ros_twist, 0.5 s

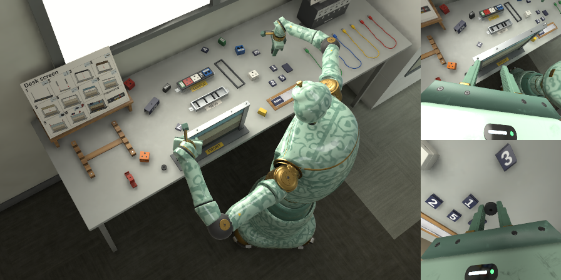R 447 -603 821, -1 0 -100, 60 -80 0, 26. L 490 253 1105, 27 -62 -74, -92 -39 -1, 46. Base. Camera 117 964 2642, 17 -43 -88, -86 -50 8

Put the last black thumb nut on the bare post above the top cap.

right_twist: {linear: {x: -0.007, y: 0.150, z: 0.167}, angular: {x: -0.01, y: 0.00, z: 0.26}}
right_gripper: {position: 0.016}
left_twist: {linear: {x: 0.163, y: 0.047, z: -0.154}, angular: {x: 0.49, y: 0.12, z: -0.22}}
left_gripper: {position: 0.046}
cmd_vel: {linear: {x: 0.000, y: 0.000}, angular: {z: 0.000}}
